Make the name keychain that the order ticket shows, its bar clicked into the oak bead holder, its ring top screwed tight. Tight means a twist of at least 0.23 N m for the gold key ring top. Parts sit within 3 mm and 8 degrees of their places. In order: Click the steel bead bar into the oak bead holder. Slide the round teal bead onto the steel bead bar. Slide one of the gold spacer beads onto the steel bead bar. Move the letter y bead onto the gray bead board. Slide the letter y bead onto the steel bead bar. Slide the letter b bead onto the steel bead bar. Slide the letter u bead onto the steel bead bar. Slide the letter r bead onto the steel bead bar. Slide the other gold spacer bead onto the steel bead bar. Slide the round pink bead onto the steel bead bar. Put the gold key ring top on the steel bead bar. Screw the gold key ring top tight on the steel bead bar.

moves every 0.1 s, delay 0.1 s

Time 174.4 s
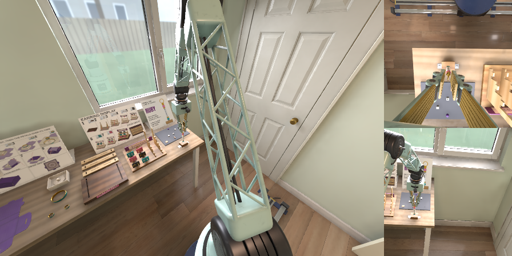C537 R480657453500600500415500447024e502485377

hold
R500500499500496500500
R500501500500489500500
R500501500500482500500
R500501500500477500500
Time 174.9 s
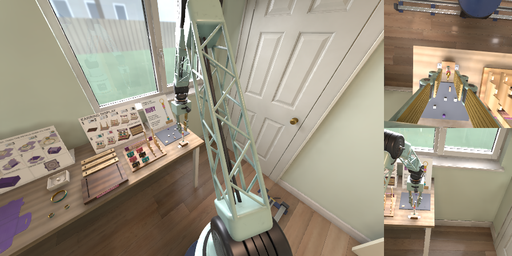C537 R480657453500600500421500439036e502485377

R500500500500471500500
R500500500500464500500
R500500500500459500500
R500500500500458500500
R500499500500458500500
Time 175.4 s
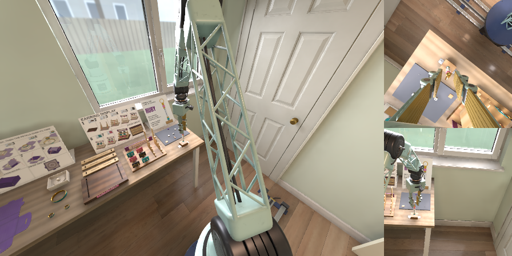C537 R480657453500600500471500404036e502485377

R500500500500457500500
R500500500500457500500
R500500500499458500500
R500500500499458500500
R500500500500457500500
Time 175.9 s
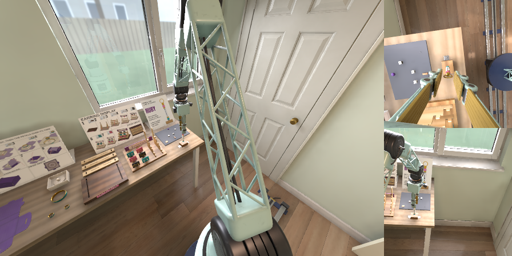C537 R480657453501600499546499411036e502485377

R500500500500457501500
R500500500500457501500
R501500500500458500500
R500500500500458500500
R500500500500458500500
